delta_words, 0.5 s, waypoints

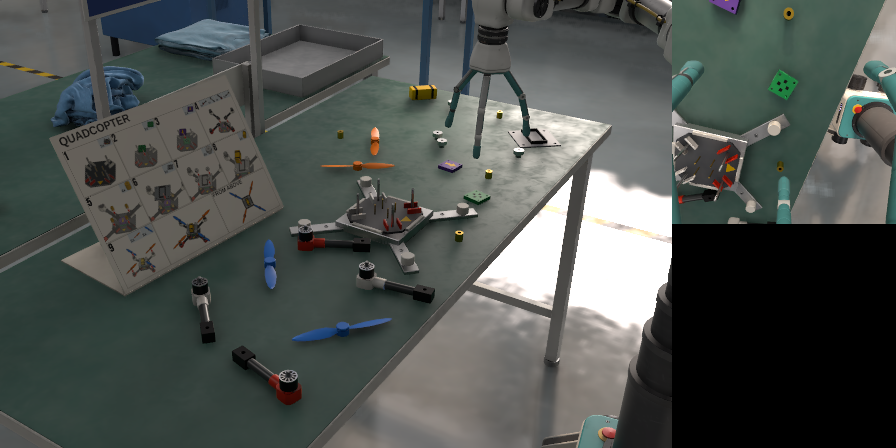R 310 667 1579, 0 100 -1, 68 0 -74, 175, tips 0 -96 200, 83 48 200, -83 48 200. Base. Camera 817, 0 49 87, 100 0 0

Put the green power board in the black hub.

R left 1 down 28 tipaway 0 close 35t500522500i482490500m518490500
